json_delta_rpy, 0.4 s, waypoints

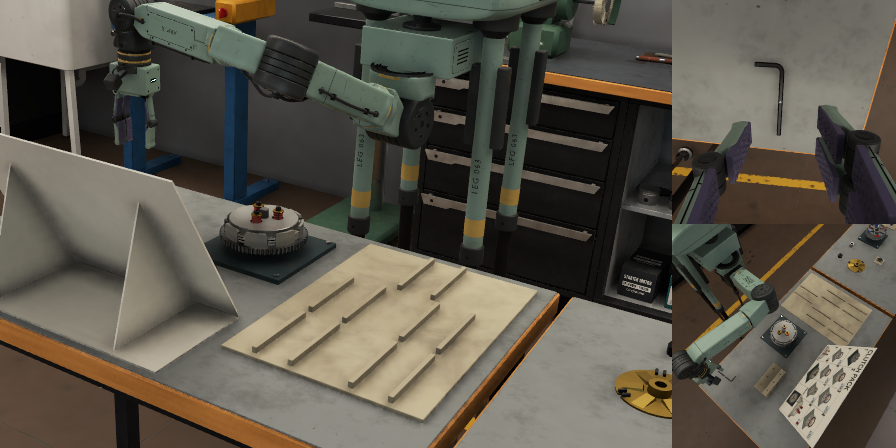R 537 -426 112, 0 0 -100, 13 -99 0, 50. Base. Camera 1826 771 655, -80 -45 -38, -51 86 5

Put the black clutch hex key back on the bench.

{"done": true}
